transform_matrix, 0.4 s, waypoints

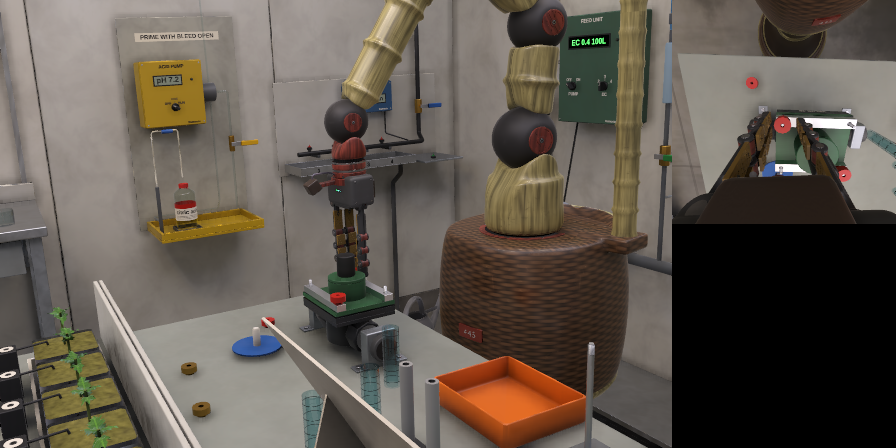R 388 -130 134, -1 0 -100, 11 99 0, 40. Camera 1183 867 513, -59 -78 -23, -79 61 -5
matrix: -0.993 0.115 -0.012 0.388 0.115 0.993 0.004 -0.130 0.012 0.003 -1.000 0.134; gripper: 0.040

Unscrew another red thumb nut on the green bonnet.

matrix: -0.994 0.112 -0.010 0.387 0.112 0.994 0.004 -0.130 0.010 0.003 -1.000 0.135; gripper: 0.015
